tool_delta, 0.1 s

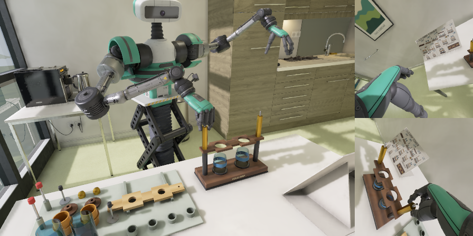R 85 322 674, 1 100 -2, 80 -2 -60, 1, tips 6 36 125, 27 58 126, 6 45 70, -10 42 62, -21 41 56. L 520 104 1096, 0 100 0, -61 0 79, 96, tips 15 12 123, 21 -106 124, 4 -106 125, -13 -107 122, -28 -104 102. Base. Camera 1309, -2 38 92, 100 5 0

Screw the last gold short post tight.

R500500500500500500499t514513496i494486494m500500499r500500499l500500499 L500500500 B500500500
